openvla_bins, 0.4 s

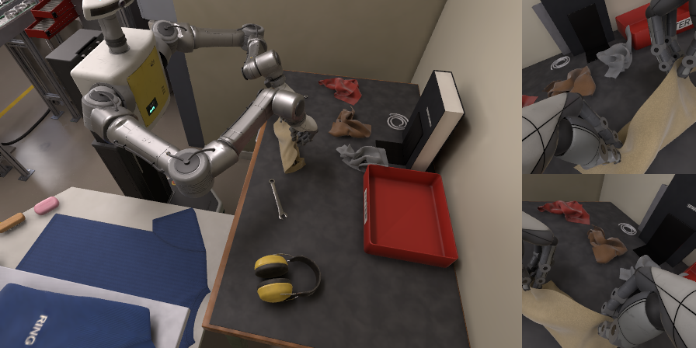R 128 -130 1095, -25 49 84, 92 -14 35, 0, tips 18 46 133, 25 58 136, 7 57 135, -11 53 132. L 95 -222 1221, -20 75 63, -98 -17 -11, 0, tips 17 -45 136, 27 -55 136, 7 -55 136, -11 -52 132. Base. Camera 1820, -1 -62 -78

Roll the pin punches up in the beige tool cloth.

129 129 129 128 127 129 0 128 128 128 128 128 128 128 128 128 128 127 128 128 129 129 128 126 129 0 128 128 128 128 128 128 128 128 128 128 128 128 128 128 128
